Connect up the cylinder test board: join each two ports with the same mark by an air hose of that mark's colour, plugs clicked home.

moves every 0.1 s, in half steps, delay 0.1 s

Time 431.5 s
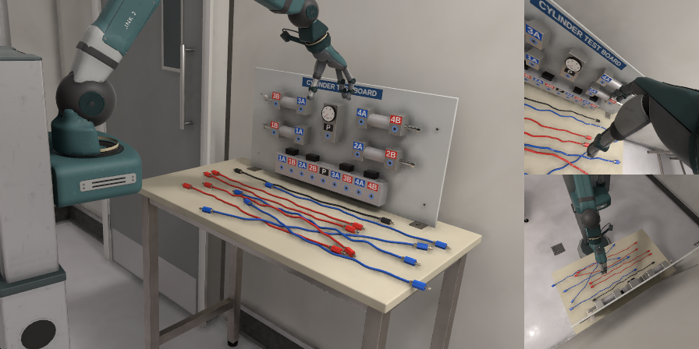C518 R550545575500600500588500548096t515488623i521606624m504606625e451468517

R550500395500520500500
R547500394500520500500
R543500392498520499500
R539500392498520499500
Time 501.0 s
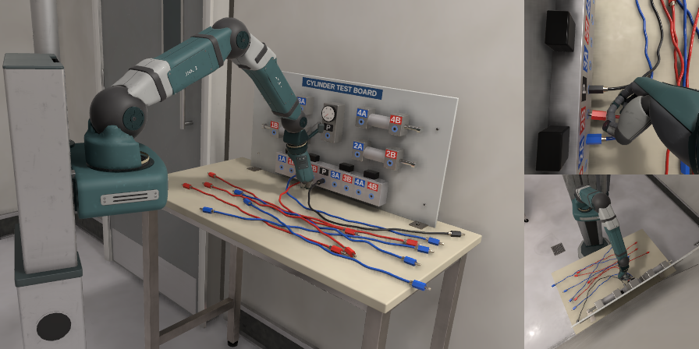C518 R542623626507566575523572434000t517539606i520548607m507544565e482512555

Rt504521485i505481483
R501496502
R505490505t504522484i505480482
R508488508
R510492509t504523483i505480481
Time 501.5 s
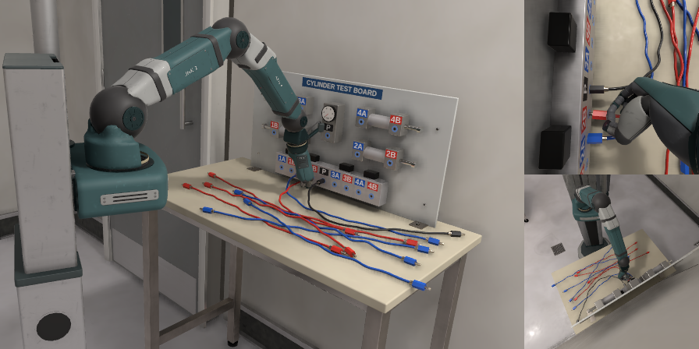C518 R542623626506566575523572434000t517539606i520548607m507545564e482512555

R510498509i505479481m500500499
R510500511i505479480
R510500511
R508502510
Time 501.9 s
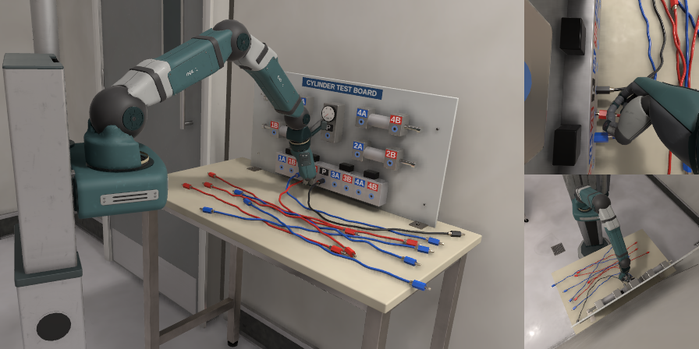C518 R544621628507566575523572434000t517539606i520548607m507545563e483513556

R510502511
R510502511
R511502513
R511502515
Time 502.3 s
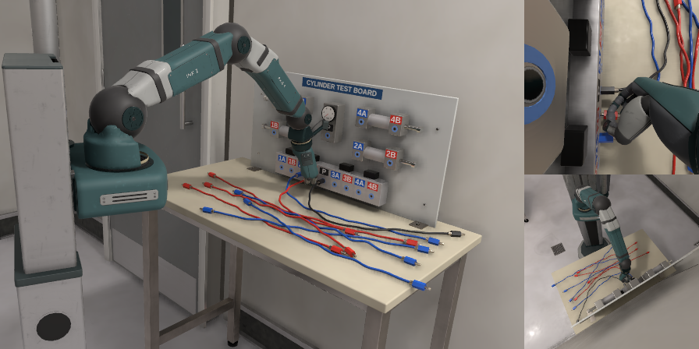C518 R546621629507566575523572435000t517539606i520548607m507545563e483515556

R511500515
R507500514
R497502505
R477502486
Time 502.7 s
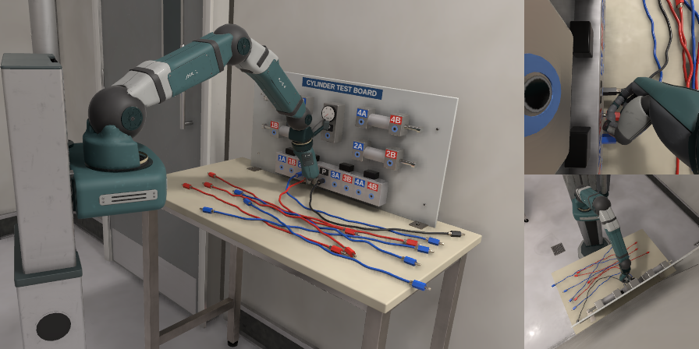C518 R547621630509565576523573435000t517539606i520548607m507545563e484515556

R467502475
R471502476
R485498488t504524482
R494500499
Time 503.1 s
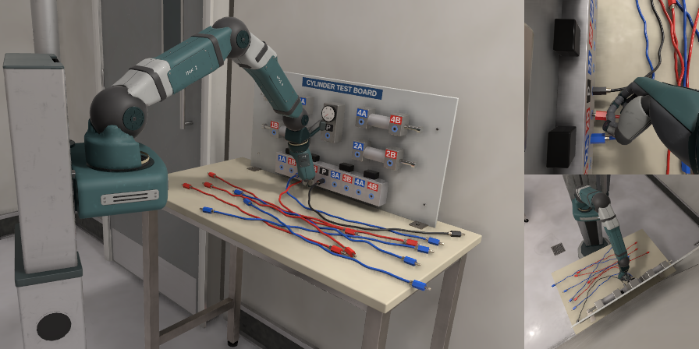C518 R543621626507566575523572435000t517539606i520548607m507545563e482511555

hold
hold
hold
hold
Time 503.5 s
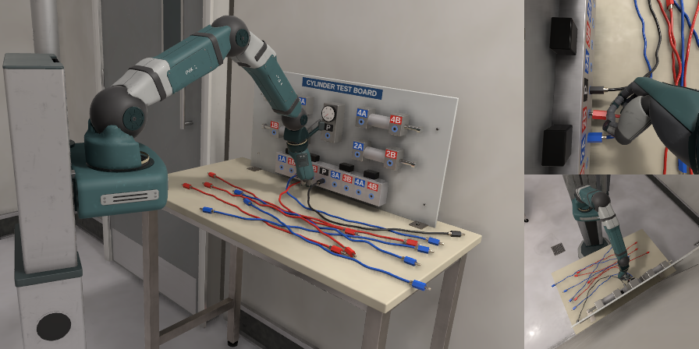C518 R542621625507566575523572434000t517539606i520548608m507545563e482510555

Rt502511493i502492493
Rt502509494i502495494m500501498
Rt501507495i501497495m500501497
Rt502507495i502495495
Rt502507495i502495496
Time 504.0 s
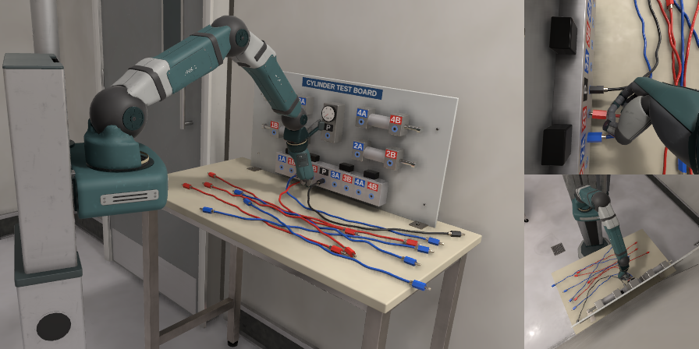C518 R542621625507566575523572434000t517539605i520549606m507546561e482510555

R495504495t501502497i501500498m500500502
R490506489t501494501i500510501m499498507
Rt500489502i498516502m499498509
Rt500489503i498515502m499498510
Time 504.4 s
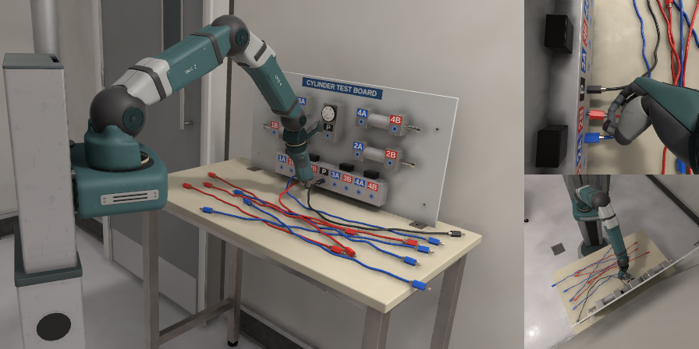C518 R541622625506566575523572434000t517539604i520550605m507546561e482510555

Rt500493501i498510502m500499508
R500502500t500498500
R500504500
R501506502t500501500i499500500
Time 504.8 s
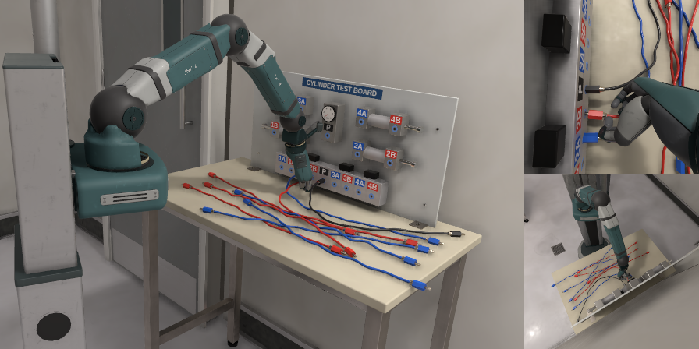C518 R541622624507566575523572434011t517528606i518567608m506543573e482510555

R501506502i499499499
Rt500501500i499498499
Ri500497499
Rt500501500i500497499
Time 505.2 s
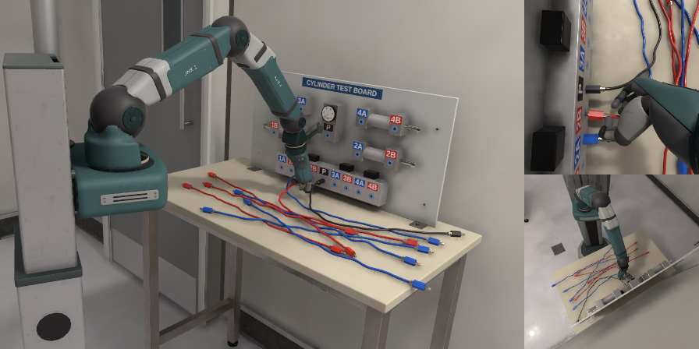C518 R541623625507566575523572434010t517529606i517565608m506543574e482511555

Rt500504500i500494500
hold
Ri500495500
Rt500502500i501495500
Rt500502500i501495500
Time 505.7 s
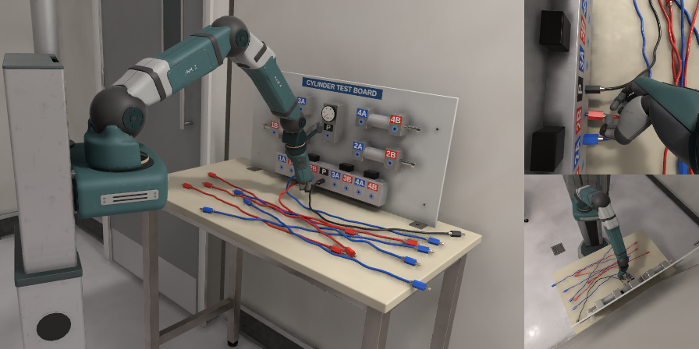C518 R541623624507566575523572434004t518533606i518561608m506543574e482511555

Rt500502500i501495500
Rt500503500i500495500
Rt500503500i500495500
Rt500503500i500495499
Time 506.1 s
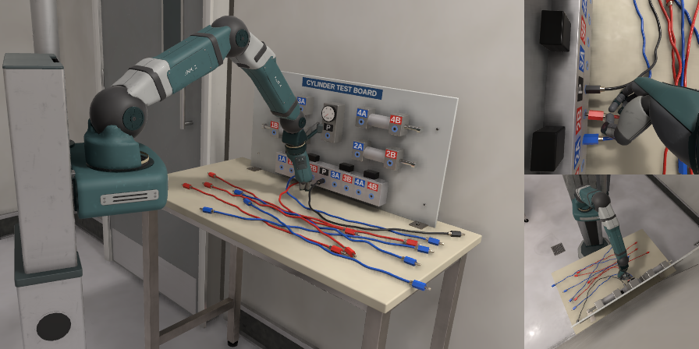C518 R541623625507566575523572434000t517535606i519555608m506543574e482511555

Rt500503500i501495499
R502498500t500504500i501495499
R503492503t500504500
R507486506t500505499
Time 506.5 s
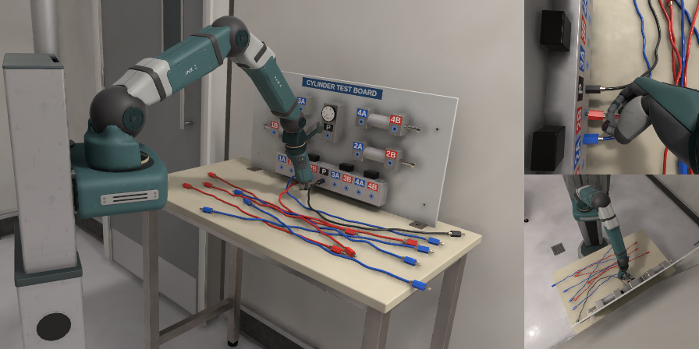C518 R541623625507566575523572434000t517538607i519550608m506543574e482511555

R510488509t500506499
R510496509
R508502508t500506499i500497498
R508500510t501507498
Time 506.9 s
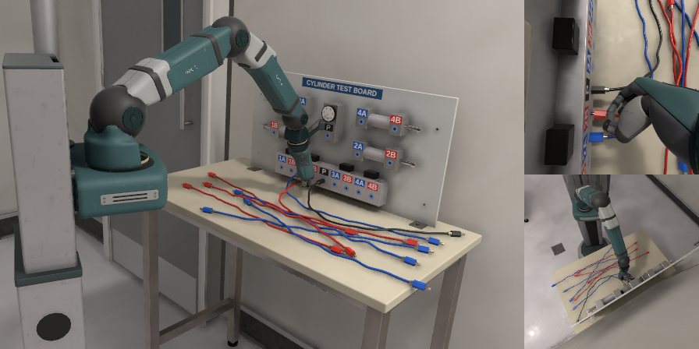C518 R543621626507566575523572434000t517540608i520550609m506543574e482511555

R510500511t501506496i501494495
R509500513t503515490i503486489m500500498
R509502513t505523482i505479481m500500497
R509502513t506525480i506477479m500500497
